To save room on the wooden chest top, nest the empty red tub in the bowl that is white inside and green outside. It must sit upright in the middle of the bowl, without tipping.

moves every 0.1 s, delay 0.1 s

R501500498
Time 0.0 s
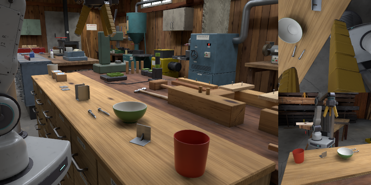C514 R468502445500600500475500403101e425465401

R504502496
R509505492
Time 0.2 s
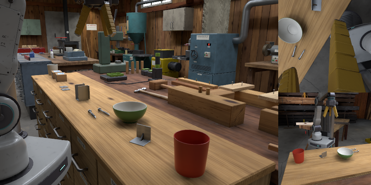C514 R469502445500600500475500403101e425465401

R518510486
R526516479
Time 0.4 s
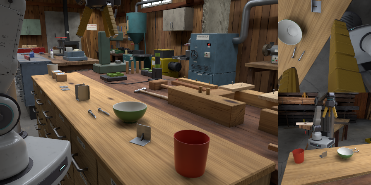C514 R474505441500600500475500403101e426465400

R533520474
R536522472
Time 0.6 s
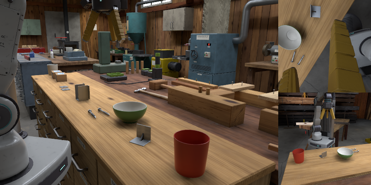C514 R479509437500600500475500403101e428465398

R538524471
R538524470
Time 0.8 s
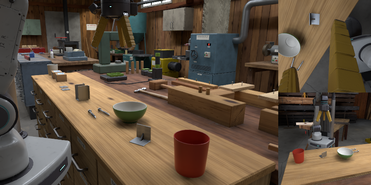C514 R487514431500600500475500403101e431466398

R538523470
R538524471
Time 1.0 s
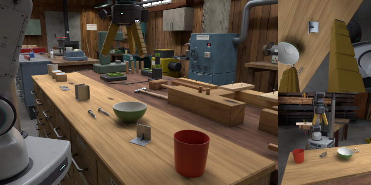C514 R496519424500600500475500403101e436467397

R539524471
R539524471
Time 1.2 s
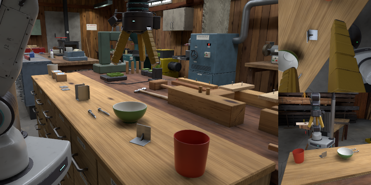C514 R506526416499600500475500403101e442469396

R538525471
R537526471
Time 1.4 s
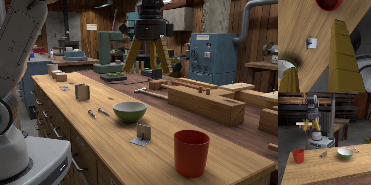C514 R514531410499600500475500403101e448472395

R536528472
R535529473
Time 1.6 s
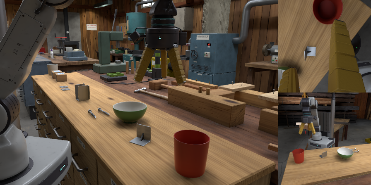C514 R520536405499600500475500403101e455475393

R535531474
R533533474
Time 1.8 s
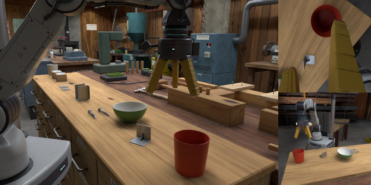C514 R530545398499600500475500403101e462480392

R528535477
R522535482
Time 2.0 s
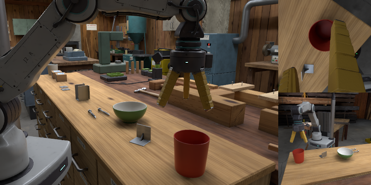C514 R534551395499600500475500403101e468485390

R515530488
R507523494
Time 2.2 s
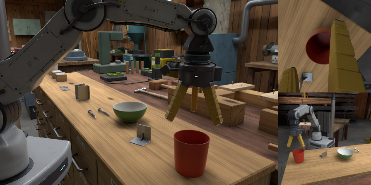C514 R538558392499600500475500403101e472489388

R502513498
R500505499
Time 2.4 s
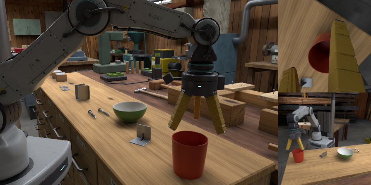C514 R539561392500600500475500403101e473490388

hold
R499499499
